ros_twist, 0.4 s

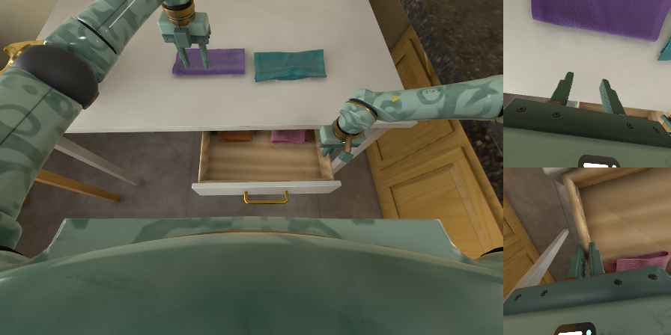R 413 -249 736, -3 0 -100, -2 100 0, 9. L 627 162 892, -1 0 -100, -5 -100 0, 46. Base. Head 0 69. Camera 144 0 1292, 36 0 -93, 0 -100 0

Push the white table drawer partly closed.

right_twist: {linear: {x: -0.005, y: -0.002, z: 0.000}, angular: {x: 0.00, y: 0.04, z: 0.00}}
right_gripper: {position: 0.000}
left_twist: {linear: {x: 0.000, y: 0.000, z: 0.000}, angular: {x: 0.00, y: 0.00, z: 0.00}}
left_gripper: {position: 0.046}
cmd_vel: {linear: {x: 0.000, y: 0.000}, angular: {z: 0.000}}
head: {pan: 0.00, tilt: 0.00}
